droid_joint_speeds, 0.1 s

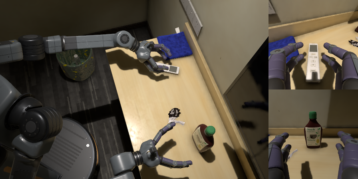R joints -60 -1 55 127 -137 2 -88, 312 -673 144, 74 -66 -14, -67 -75 0, 151, tips 22 -87 176, 22 87 176, -22 88 176, -22 -88 176. L joints 58 -17 -73 29 -73 31 -157, 697 -425 67, 23 -83 -50, -96 -27 0, 63, tips 22 41 176, 22 -41 176, -22 -41 176, -22 41 176. Torso joints 580. Camera -8 -625 1281, 37 20 -91, 49 -87 0

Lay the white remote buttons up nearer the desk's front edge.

[0.00, -0.01, 0.01, 0.02, 0.00, 0.01, 0.00, 0.00, 0.000, 0.000, 0.000, 0.000, 0.000, 0.000, 0.000, 0.000, 0.000, 0.000, 0.000, 0.000, 0.06, -0.07, -0.49, -0.21, 0.81, -0.12, -0.39, 0.58, 0.000, 0.000, 0.000, 0.000, 0.000, 0.000, 0.000, 0.000, 0.000, 0.000, 0.000, 0.000, -0.005]
